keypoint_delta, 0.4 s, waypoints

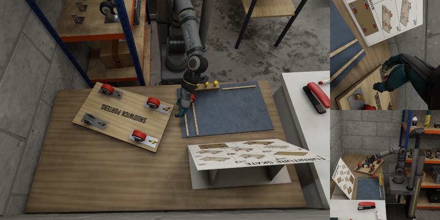R 17 762 378, -45 89 0, -4 -2 -100, 48, tips 13 9 105, 20 70 105, 6 69 106. Base. Camera 890, -5 90 44, 100 5 0

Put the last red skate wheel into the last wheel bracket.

R596544601433458489450459480t500500500 B500500500
